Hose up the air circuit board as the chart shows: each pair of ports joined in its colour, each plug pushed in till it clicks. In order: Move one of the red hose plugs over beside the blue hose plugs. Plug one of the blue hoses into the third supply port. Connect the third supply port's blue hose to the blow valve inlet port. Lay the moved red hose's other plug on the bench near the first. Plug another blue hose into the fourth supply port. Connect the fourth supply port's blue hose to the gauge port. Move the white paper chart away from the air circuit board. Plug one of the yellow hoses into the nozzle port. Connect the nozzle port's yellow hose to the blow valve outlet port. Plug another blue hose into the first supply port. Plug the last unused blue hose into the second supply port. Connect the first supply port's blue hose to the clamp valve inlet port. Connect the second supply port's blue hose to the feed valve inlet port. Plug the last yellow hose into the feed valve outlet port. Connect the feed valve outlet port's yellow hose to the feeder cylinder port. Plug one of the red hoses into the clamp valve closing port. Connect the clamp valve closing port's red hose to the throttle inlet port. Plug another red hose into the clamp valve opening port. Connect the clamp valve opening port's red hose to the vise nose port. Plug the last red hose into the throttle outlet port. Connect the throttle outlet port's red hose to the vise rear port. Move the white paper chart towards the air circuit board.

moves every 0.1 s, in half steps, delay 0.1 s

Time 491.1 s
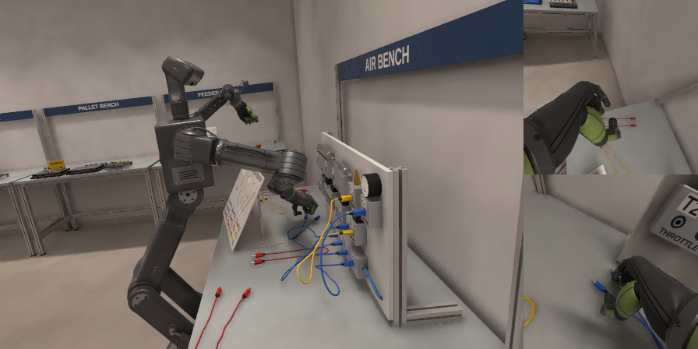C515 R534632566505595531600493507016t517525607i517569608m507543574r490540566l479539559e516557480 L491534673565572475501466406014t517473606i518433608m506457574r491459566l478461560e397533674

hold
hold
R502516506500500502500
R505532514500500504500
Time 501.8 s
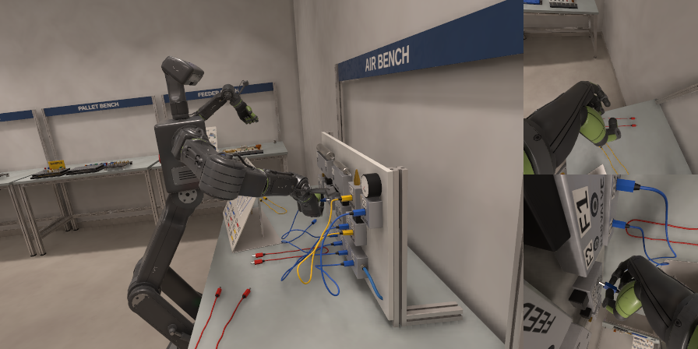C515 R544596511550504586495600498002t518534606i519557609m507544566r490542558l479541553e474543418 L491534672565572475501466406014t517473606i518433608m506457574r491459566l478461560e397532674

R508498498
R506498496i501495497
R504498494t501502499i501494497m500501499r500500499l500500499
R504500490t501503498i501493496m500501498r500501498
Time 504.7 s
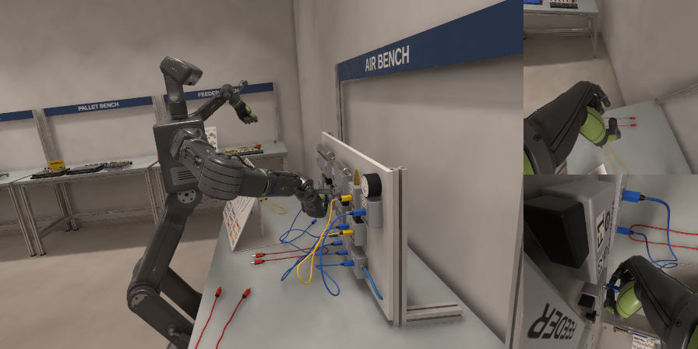C515 R547596508550505587494600498002t516534606i518557609m507545563r489543556l478542551e474543418 L490534672565571475501466406014t517473606i518433608m506457574r491459566l478461560e397532674

hold
R510496498
R506498498
R508498498
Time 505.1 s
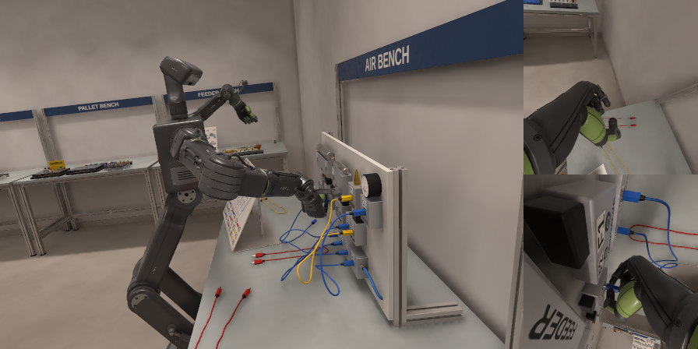C515 R547596507550505587494600498002t516534606i518557609m507545563r489543556l478542551e474543418 L491534672565572475501466406014t517473606i518433608m506457574r491459566l478461560e397532674

R510498496
R514498495
R516498497
R518498497t506522485r500501500
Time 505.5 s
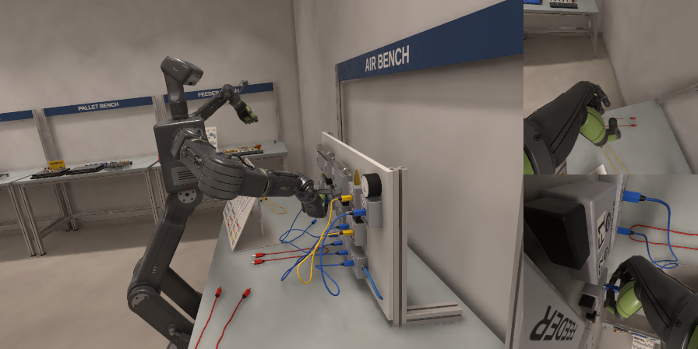C515 R547596507550505587494600498002t516534607i518557609m507545563r489543556l478542551e474543418 L491534672565571475501466406014t517473606i518433608m506457574r491459566l478461560e397532674

R520498497
hold
hold
hold
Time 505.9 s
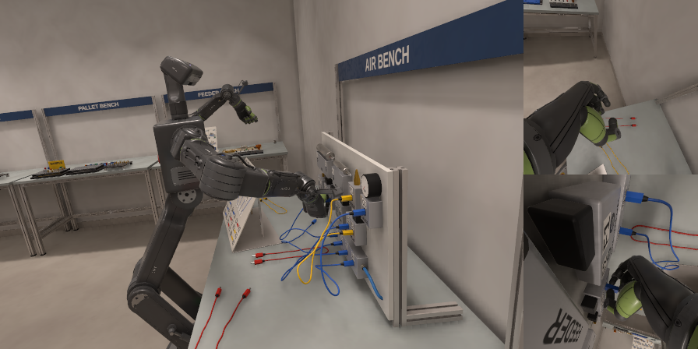C515 R548596507550505587495600498002t516534607i518557609m507545563r490543556l478542551e474543418 L491534672565572475501466406014t517473606i518433608m506457574r491459566l478461560e397532674

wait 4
Rt506522487i505479485
R508498498t503511494i502489494
R502498500t500499500i500499500
R486498501t500497500i500502500
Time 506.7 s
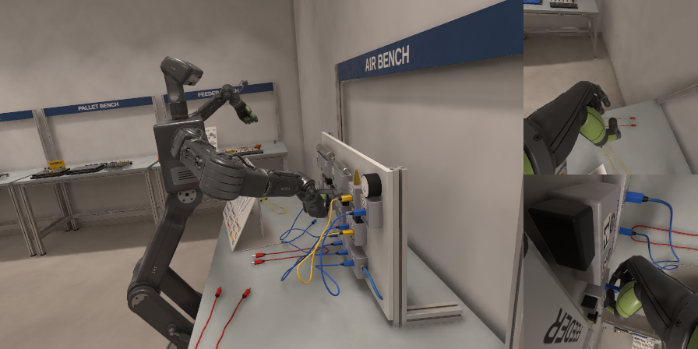C515 R548596507550505586495600498002t516534607i518557609m507545563r490543556l478542551e474543418 L491534672565572475501466406014t517473606i518433608m506457574r491459566l478461560e397532674

R468498503t500495500i499505500
R458496508t500492501i499510499m500499503r500498502l501499502
R462496503t501496500m500499507r500499503l500499503
R476498501t501500500i500504499m500498507r500498507l501498506
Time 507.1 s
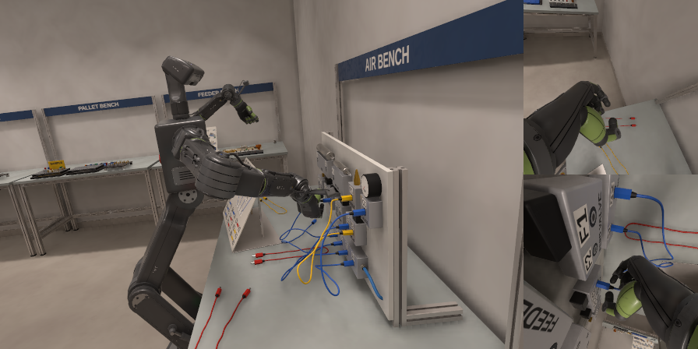C515 R541596508550504586495600498013t516527607i517566608m507544566r490542558l478541552e471541417 L491534672565572475501466406014t517473606i518433608m506457574r491459566l478461560e397532674

R490500500t501502499i500500499m500500506r500500505l500499504
Ri500498500m499500505r500499503l500500503
Rr500500502l500500502
Ri500499500r500500502
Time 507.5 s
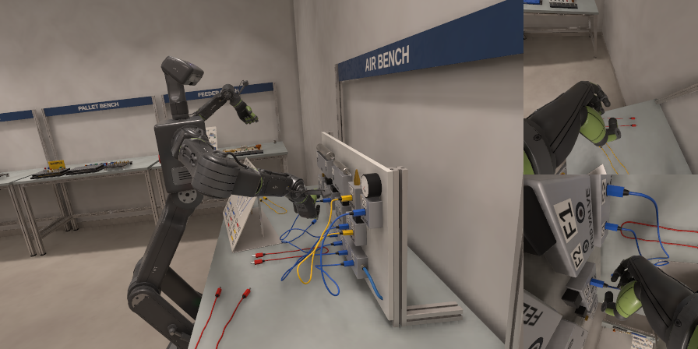C515 R540596508550504586495600498011t517529606i517565608m506543573r490541563l478540557e470541416 L491534672565572475501466406014t517473606i518433608m506457574r491459566l478461560e397532674

Rr500500502
Rt500504500i501495500m500501501r500499503l501499502
hold
Rt500504500i500495500
Rt500503500i500495500
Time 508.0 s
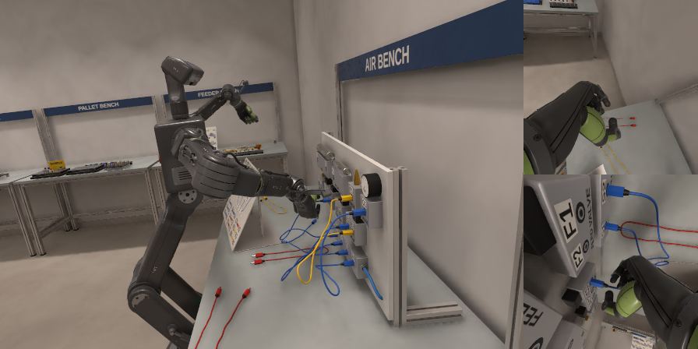C515 R540596508550504586495600498006t517532606i518561608m506544574r490540566l479539559e470541416 L491534672565572475501466406014t517473606i518433608m506457574r491459566l478461560e397532674

hold
Rt500498500i500499499
Rt501504498i501494497m500500499r500500499l500500499
Rt500502500i500499500m500500501l501500500
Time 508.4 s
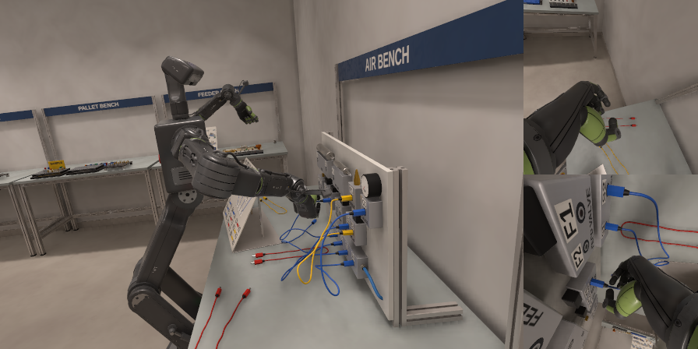C515 R540596508550504586495600498003t517533606i518558608m506544574r490540566l479539560e470541416 L491534672565572475501466406014t517473606i518433608m506457574r491459566l478461560e397532674

Rt500503500
Rt500503499i500496499m501500500
R502498498t501510494i502489493m500500497r500500497l500500498
R508498500t500501499i500498498m500500499r500500501l500501500
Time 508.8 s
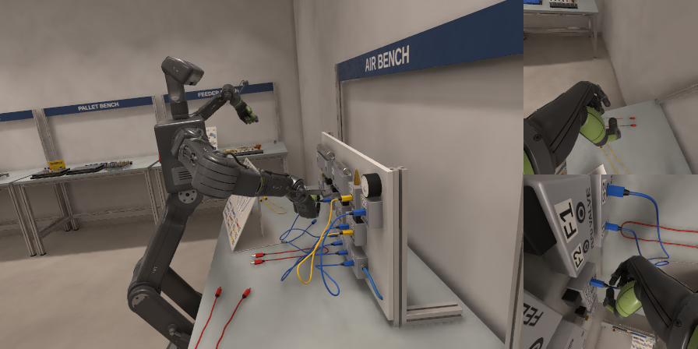C515 R540596508550504586495600498000t518536606i519556608m506543574r490540566l479539559e470541416 L491534672565572475501466406014t517473606i518433608m506457574r491459566l478461560e397532674

R514498499t500499502i500504502m500500501r500500501l500500501
R520498499i499505502m500500502
R520498499i499504502
R514500499
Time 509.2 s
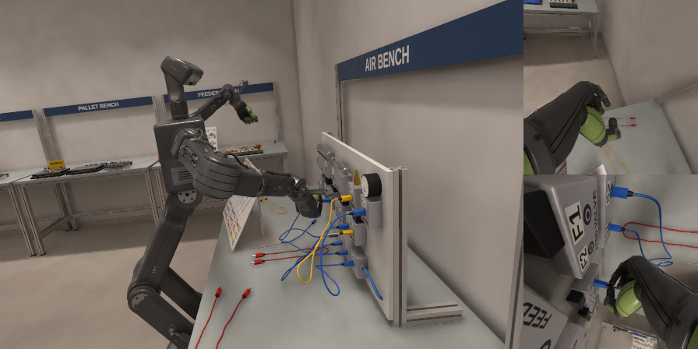C515 R543596508550505587495600498000t517537606i519557608m507543574r490540566l479539560e472542417 L491534672565572475501466406014t517473606i518433608m506457574r491459566l478461560e397532674

R514498499t501499502
Rt502499502
R508498500t502498502
R494498498
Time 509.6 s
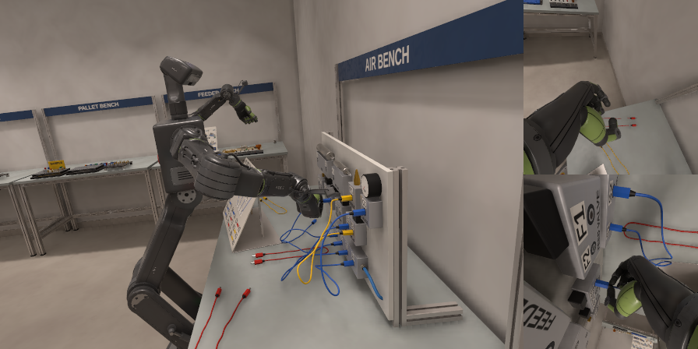C515 R543596508550505586494600498000t516538606i518558608m506544574r490540566l479539560e472542417 L490534672565571475501466406014t517473606i518433608m506457574r491459566l478461560e397532674

R488500498
R490500500t502498501i500499500
Rt500500499
R496498500t499501499
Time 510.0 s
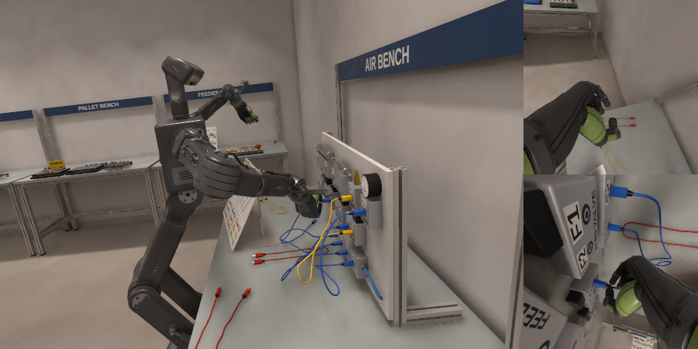C515 R542596508550504586495600498000t519536608i518558608m506544574r490540566l479539560e471541417 L492534672565572475501466406014t517473606i518433608m506457574r491459566l478461560e397532674

hold
Ri500499500
R492494494498498500500t500490500i499510499
R481488487494494500500t500489500
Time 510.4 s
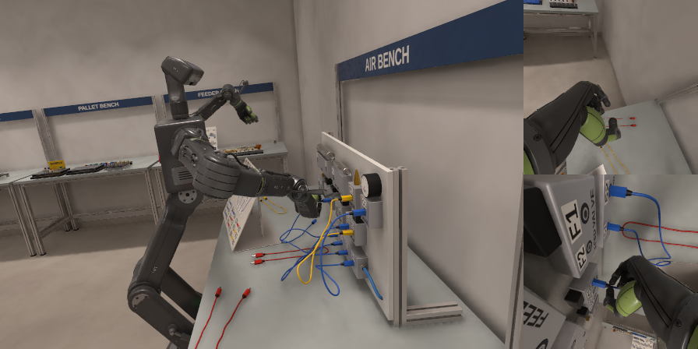C515 R541596508550505587495600498000t517537607i518557608m506544574r490540566l479539560e470541416 L491534672565572475501466406014t517473606i518433608m506457574r491459566l478461560e397532674

R469464483488486496500
R456430490478474495500
R450410508470466495500
R453410528464462493500
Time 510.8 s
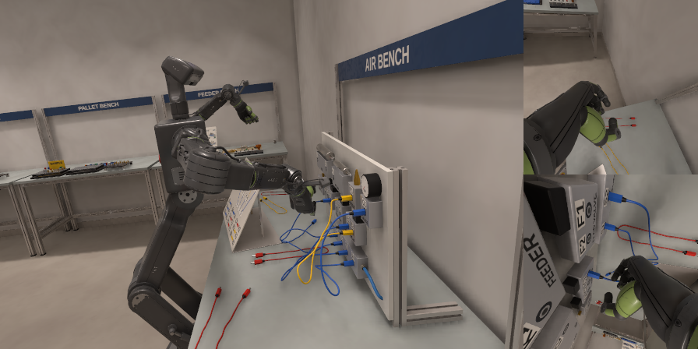C515 R533586506538515591498599485014t517526607i517567607m506544574r490540566l479539560e464535414 L491534672565572475501466406014t517473606i518433608m506457574r491459566l478461560e397532674

R462428546462460493500
R470452561460460496500e589514537
R481482571458462496500e616510558
R491514576456464494500e627516579
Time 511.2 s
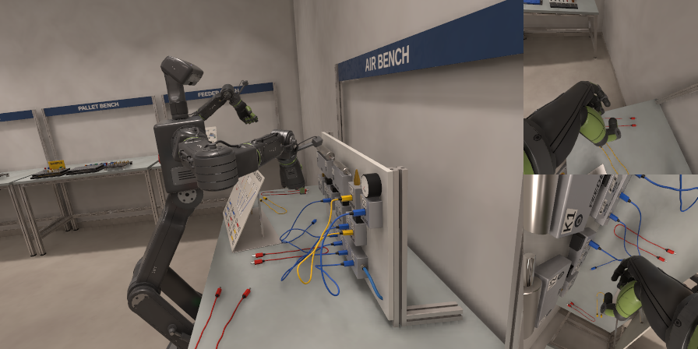C515 R524574516513540591510590458015t517526607i517568607m506544574r490540566l479539560e481537421 L491534672565572475501466406014t517473606i518433608m506457574r491459566l478461560e397532674

R497542576456466492500e624518597
R503562576457468488500
R509576570457470484500
R512582562457470482500
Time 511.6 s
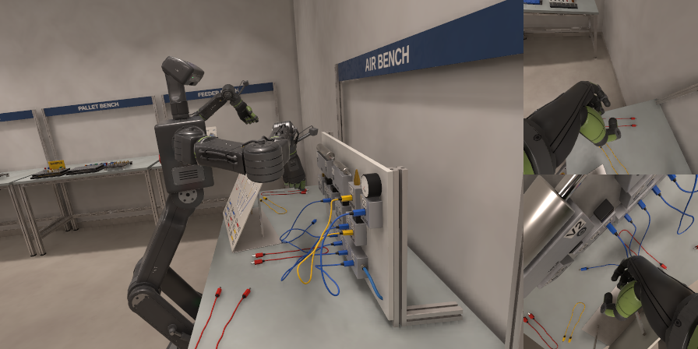C515 R524586532496568574529571436015t517526607i517568607m506544574r490540566l479539560e504542443 L492534672565572475501466406014t517473606i518433608m506457574r491459566l478461560e397532674

R518584555459470478500
R522586549463470473500
R524584543467470469500
R525582537469468467500e523524587
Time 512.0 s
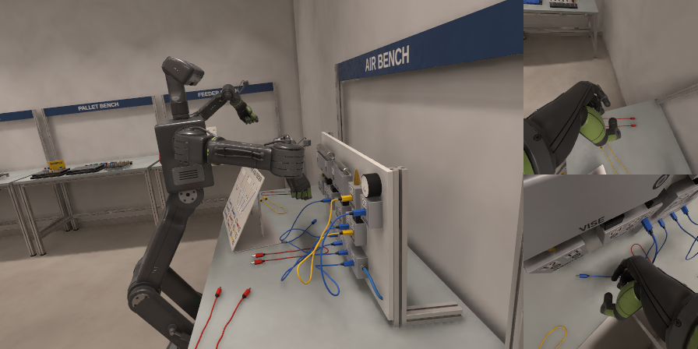C515 R529605543495587549555544429015t517526607i517568607m506544574r490540566l479539560e515548465 L491534673565572475501466406014t517473606i518433608m506457574r491459566l478461560e397532674

R525576531471468465500e517518579
R527572527472468461500
R523566519479470463500
R518558511485474469500
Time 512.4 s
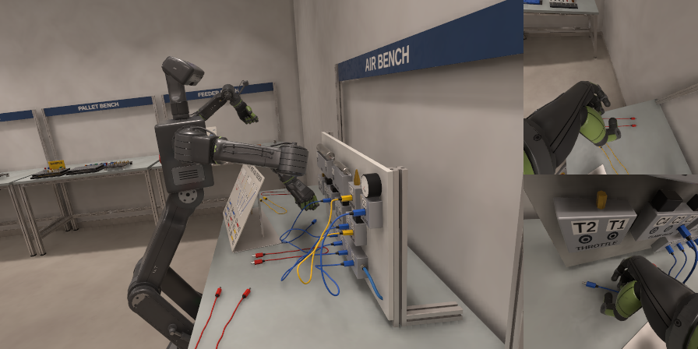C515 R535622549510595529578511439015t517526607i517568607m506544574r490540566l479539560e517553480 L491534673565572475501466406014t517473606i518433608m506457574r491459566l478461560e397532674

R512544506489482476500
R506534502493488486500
R502520498496494492500
R500512496498496496500
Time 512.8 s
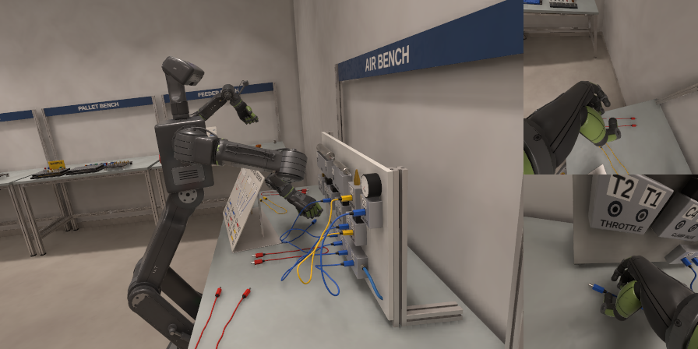C515 R538631551520595524586495449015t517526607i517568607m506544574r490540566l479539560e516557484 L491534672565572475501466406014t517473606i518433608m506457574r491459566l478461560e397532674

hold
hold
hold
R498498498
hold
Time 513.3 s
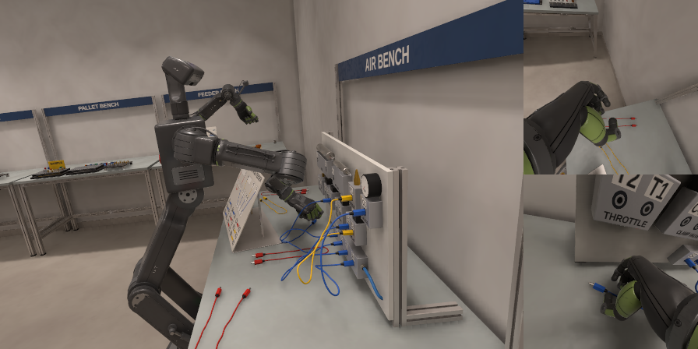C515 R538632551521595524586493450015t517526607i517568607m506544574r490540566l479539560e516558484 L491534673565572475501466406014t517473606i518433608m506457574r491459566l478461560e397532674

hold
R504514502e498506510
R510530508502502502500e497512516
R510532512e497514518
R508526512502502502500
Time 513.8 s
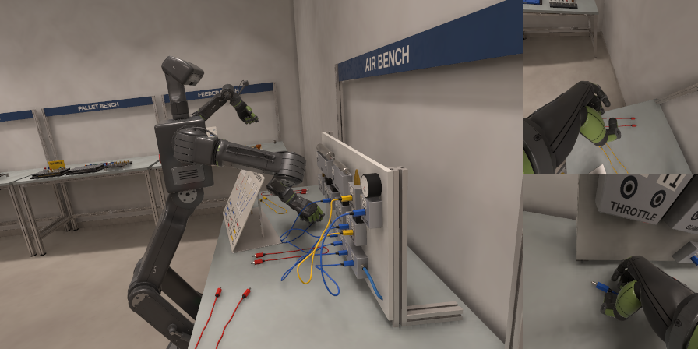C515 R540637553520595524586495449015t517526607i517568607m506544574r490540566l479539560e516560486 L491534673565572475501466406014t517473606i518433608m506457574r491459566l478461560e397532674

R504520508
R500514504
hold
R500508496
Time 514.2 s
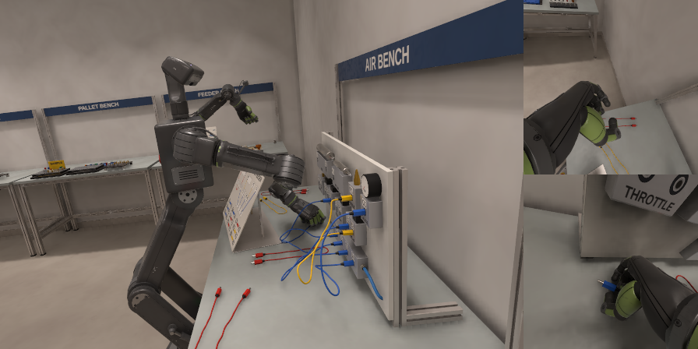C515 R541639554520595525586496448013t517527605i517568607m506544574r490540566l479539560e515562488 L491534672565572475501466406014t517473606i518433608m506457574r491459566l478461560e397532674

hold
hold
R500504496t500503502i500496500
hold
Rt500504501i500496500
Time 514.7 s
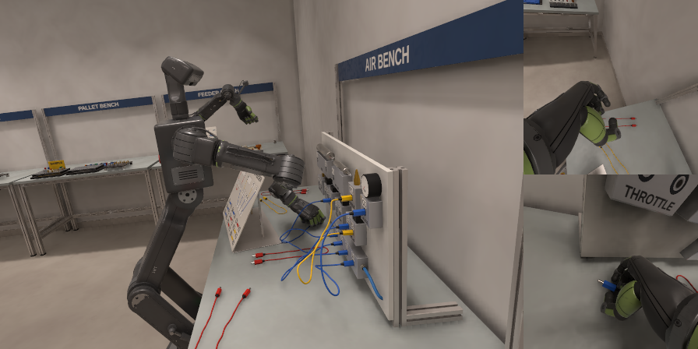C515 R541639554520595525586496449011t518529606i518565607m506543574r490540566l479539560e515562488 L491534673565572475501466406014t517473606i518433608m506457574r491459566l478461560e397532674

R500504496i501495500
hold
R500502496t500502501i501495500
R500496496t499497501i500495500
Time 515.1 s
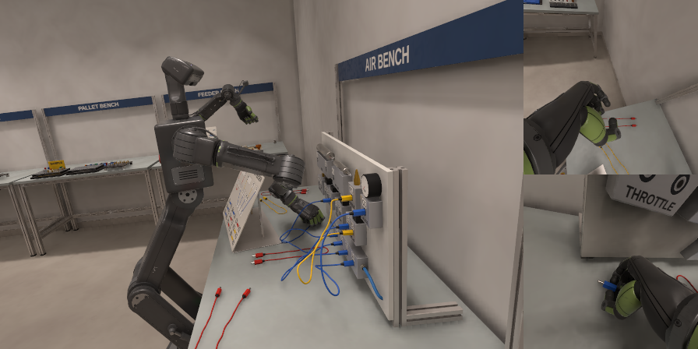C515 R541639554520595525586496448005t518531605i518560608m506543574r490540566l479539560e515562488 L491534673565572475501466406014t517473606i518433608m506457574r491459566l478461560e397532674

R500490496
R498482496t500503499i500497498l500500499
R498474496t501514494i502490493m500500497r500500497l500500498
R498470498t503522489i504484488l501500497
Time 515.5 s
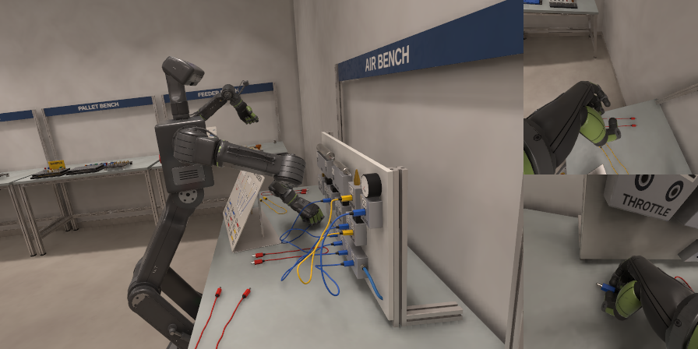C515 R541636554520595524586495448000t518534605i519555605m506543574r490540566l479539559e516560487 L492534673565572475501466406014t517473606i518433608m506457574r491459566l478461560e397532674

R498470498t500501501i500498502m500500501r500500501l500500501e506480498
R500480498t499498504i499500505r500500502
Rt499499503
Rt500502501
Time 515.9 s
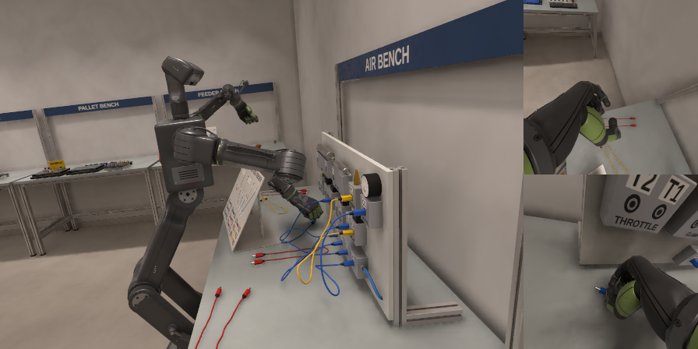C515 R541633554520595524586495448000t517537606i519552608m507543574r490540566l478539560e516558487 L491534673565572475501466406014t517473606i518433608m506457574r491459566l478461560e397532674

Rt500504500i500499500
R496498494t500496500i499508499
R487496480t500488500i498516499
R479494467
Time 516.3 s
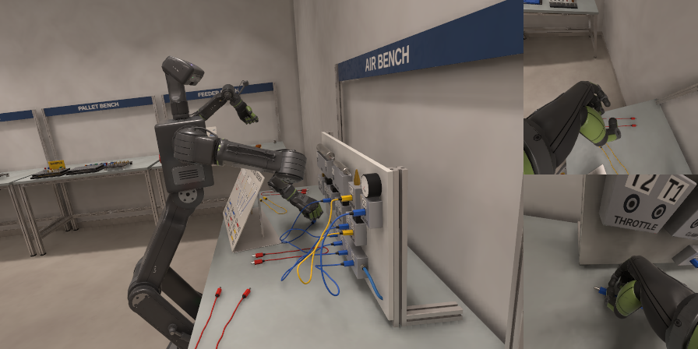C515 R540632552520595524586495448001t517535606i518559607m507543575r490540566l478539560e516557485 L491534673565572475501466406014t517473606i518433608m506457574r491459566l478461560e397532674

R483494471t500491501
R491496484t500497500
hold
R498500498
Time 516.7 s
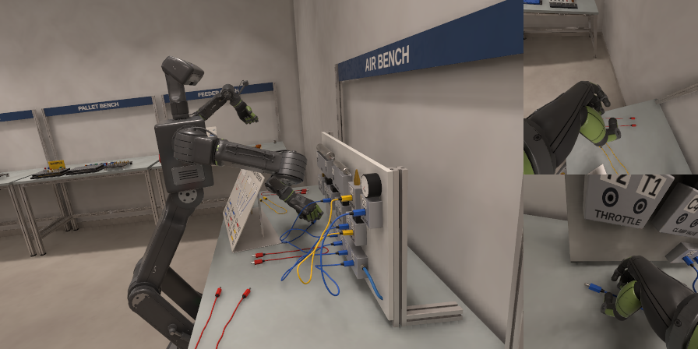C515 R538632549520595525586495448014t517527606i517568607m506543575r490540566l478539560e516557482 L491534672565572475501466406014t517473606i518433608m506457574r491459566l478461560e397532674

hold
R498498498
hold
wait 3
R506514512
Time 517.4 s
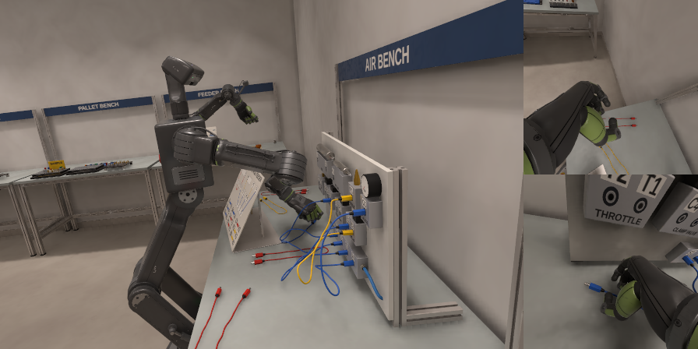C515 R538632549520595524586495448014t517527606i517568607m506543575r490540566l478539560e516557482 L491534673565572475501466406014t517473606i518433608m506457574r491459566l478461560e397532674

R513528524500498502500
R511530524e497514530
R509524516e497512524
R504520508e497512516
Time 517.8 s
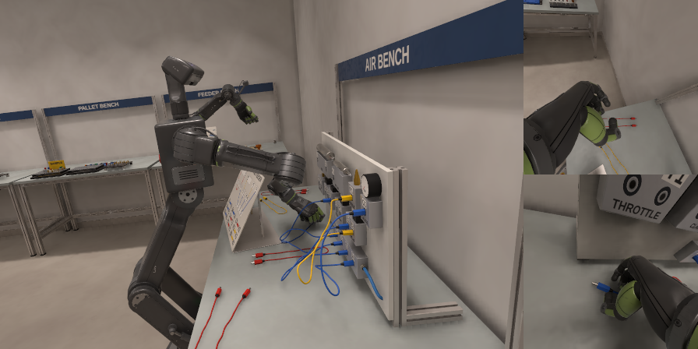C515 R540637553519595524586496449014t517527606i517568607m506543575r490540566l478539560e515560487 L491534673565572475501466406014t517473606i518433608m506457574r491459566l478461560e397532674

R500516502e496512510
Re498504506
Rt500499501
Rt499498502
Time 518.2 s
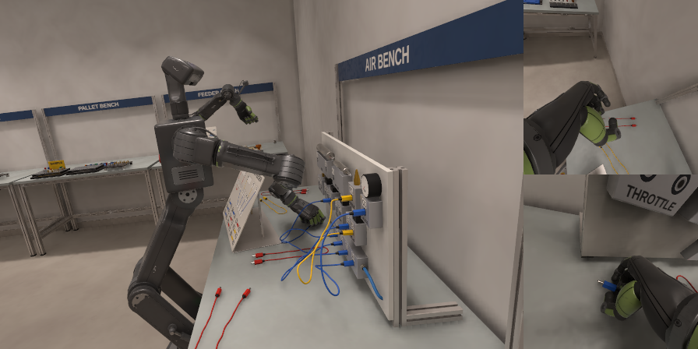C515 R540640554519595525586496449013t518528605i517568607m506543575r490540566l478539560e515561488 L491534672565572475501466406014t517473606i518433608m506457574r491459566l478461560e397532674

hold
Rt500503502i501495500
hold
hold
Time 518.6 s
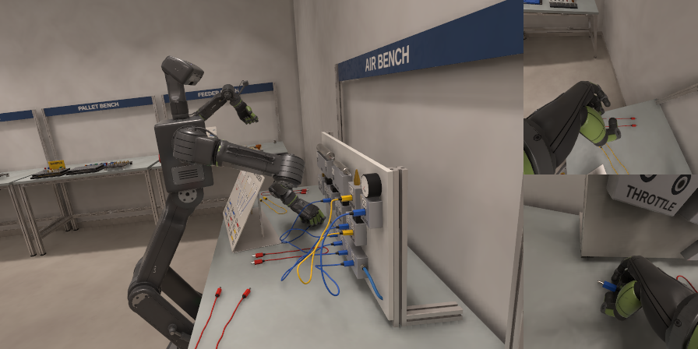C515 R540639554519595525586496449012t517528605i518566607m506543575r490540566l478539560e515561488 L491534673565572475501466406014t517473606i518433608m506457574r491459566l478461560e397532674

R500504496t500503501i500495501
hold
Ri500495500
Rt500502501i501494500
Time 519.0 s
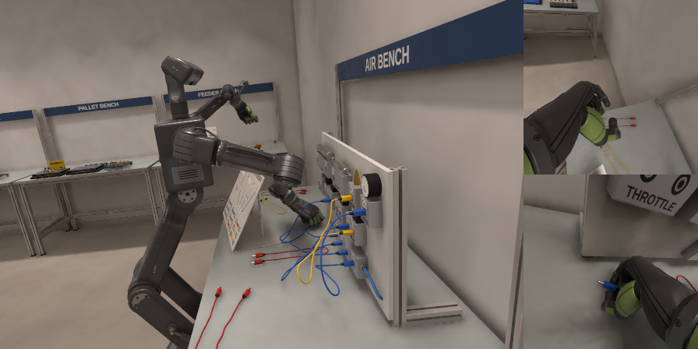C515 R540639554519595525586496449006t518531606i518560608m506543575r490540566l478539560e515561488 L491534673565572475501466406014t517473606i518433608m506457574r491459566l478461560e397532674

Rt499503501i500499500
Rt500506498i501493496m500500498r500500499l501500499
Rt501515492i503486490m500500497r500500497l501500497
Rt502520488i505480485m500500497
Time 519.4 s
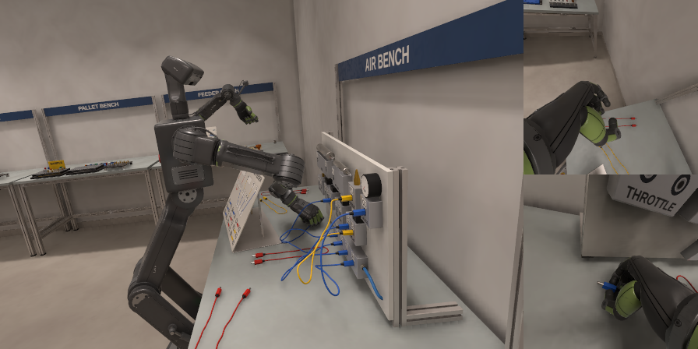C515 R540639554519595525586496449003t518533606i518558608m507543574r490540566l479539559e515561488 L491534673565572475501466406014t517473606i518433608m506457574r491459566l478461560e397532674

Ri504481487m500500497r500500497l501500497
Rt502521488i504480487m500500497r500500497l501501497
Ri504481488m500500497
Rm500500497r500500497l500500498
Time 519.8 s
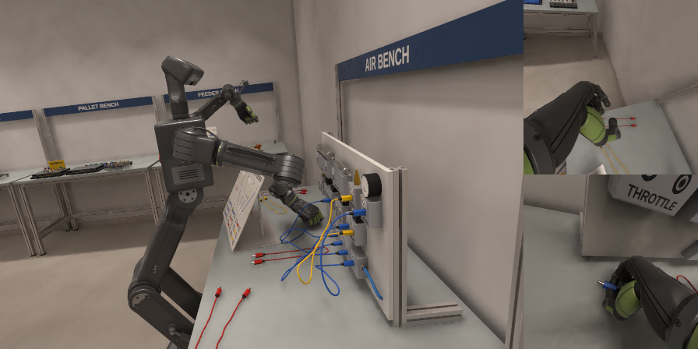C515 R540640554519595525586496449001t518535605i519557607m507544570r490540562l479539555e515561488 L491534673565572475501466406014t517473606i518433608m506457574r491459566l478461560e397532674

R500496496m500500497r500500497l500500498
R500490496
R500480496t502518489i504481489m500500497r500501497l500501498
R498474498t502514492i503485492m500500497l500501498
